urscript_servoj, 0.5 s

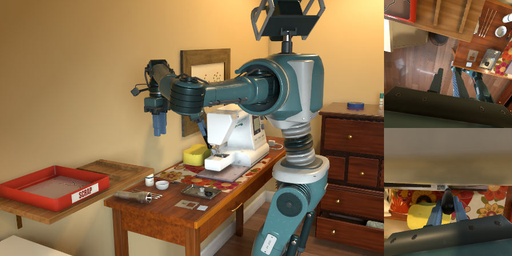R joints 80 36 -92 64 -93 99 15, 516 -302 947, -29 -15 -95, -25 97 -7, 25. L joints 91 77 -79 123 97 -99 46, 358 328 1095, 1 -1 -100, 1 -100 1, 24. Torso joints 470. Base. Camera -365 1397 1382, 48 -85 -21, -87 -49 -2
servoj([1.3984, 0.6277, -1.6049, 1.1188, -1.6285, 1.7211, 0.2584]) # right
rq_move(196) # right
servoj([1.5846, 1.3476, -1.3777, 2.1391, 1.6847, -1.7354, 0.8079]) # left
rq_move(199) # left
set_torso([0.470])
set_base([0.000, 0.000, 0.0000])

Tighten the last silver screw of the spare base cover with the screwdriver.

servoj([1.3947, 0.6246, -1.6112, 1.1186, -1.6278, 1.7108, 1.3685]) # right
rq_move(254) # right
servoj([1.5836, 1.3464, -1.3786, 2.1391, 1.6834, -1.7344, 0.8088]) # left
rq_move(198) # left
